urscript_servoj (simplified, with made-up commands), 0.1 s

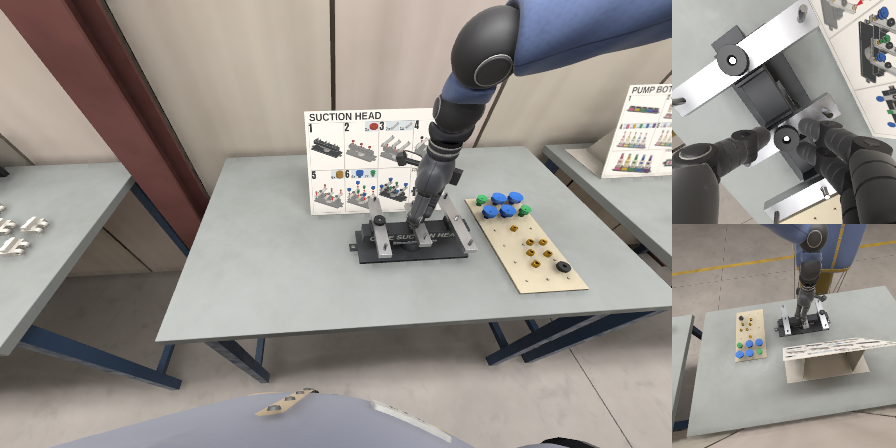R joints 129 32 -123 130 -62 18 -153, 577 -129 126, 0 0 -100, 92 -40 0, 30, tips 0 -27 177, 15 25 178, -15 26 178. Torso joints 613. Base. Camera 133 8 576, 65 11 -76, 16 -99 0
servoj([2.2536, 0.5588, -2.1463, 2.2769, -1.0759, 0.3153, -2.6725])
rq_move(205)
set_thumb([0.000, -0.027, 0.177])
set_index([0.015, 0.025, 0.178])
set_middle([-0.015, 0.026, 0.178])
set_torso([0.613])
set_base([0.000, 0.000, 0.0000])

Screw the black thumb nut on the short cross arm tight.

servoj([2.2539, 0.5612, -2.1480, 2.2769, -1.0752, 0.3156, -2.7537])
rq_move(222)
set_thumb([0.000, -0.022, 0.177])
set_index([0.015, 0.020, 0.178])
set_middle([-0.015, 0.020, 0.178])
